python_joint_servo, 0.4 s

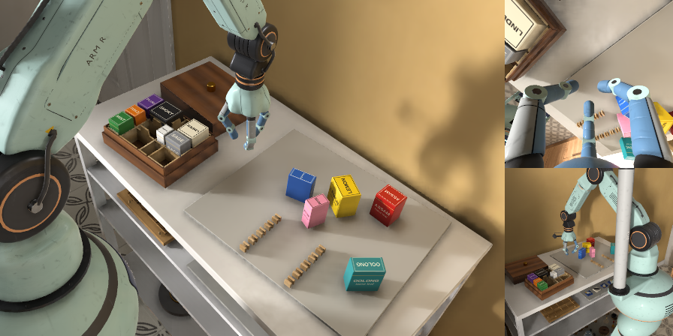R joints -10 40 103 0 35 72, 494 87 118, -1 1 -100, 47 -88 -1, 33, tips 0 -26 145, 21 12 144, -21 12 144. Torso joints 322. Base. Camera -69 -485 824, 51 49 -71, 73 -68 5
arm.servo_j([-0.167, 0.693, 1.789, -0.006, 0.604, 1.257])
arm.gripper.move(0.033)
arm.move_thumb(0.000, -0.026, 0.145)
arm.move_index(0.021, 0.012, 0.144)
arm.move_middle(-0.021, 0.012, 0.144)
torso.move(0.322)
base.move(0.000, 0.000, 0.000)

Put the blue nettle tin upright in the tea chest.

arm.servo_j([0.013, 0.723, 1.721, 0.002, 0.630, 1.182])
arm.gripper.move(0.045)
arm.move_thumb(0.000, -0.031, 0.146)
arm.move_index(0.026, 0.015, 0.146)
arm.move_middle(-0.027, 0.015, 0.146)
